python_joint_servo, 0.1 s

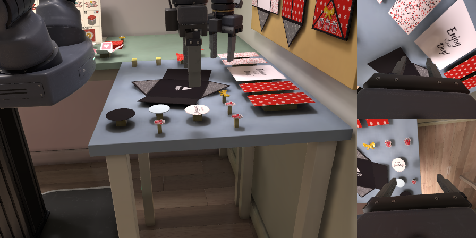R joints 16 26 2 100 -26 52 1, 450 -343 141, 0 0 -100, 0 -100 0, 110. L joints -31 66 -24 66 3 57 60, 577 20 74, 0 0 -100, 68 -74 0, 54. Torso joints 534. Camera 399 -920 313, 3 90 -43, 100 -6 -4
right.servo_j([0.286, 0.449, 0.028, 1.738, -0.448, 0.911, 0.009])
right.gripper.move(0.110)
left.servo_j([-0.539, 1.153, -0.417, 1.150, 0.061, 0.995, 1.045])
left.gripper.move(0.054)
torso.move(0.534)

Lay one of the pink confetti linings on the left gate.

left.servo_j([-0.429, 1.123, -0.349, 1.132, -0.030, 1.006, 0.695])
left.gripper.move(0.080)
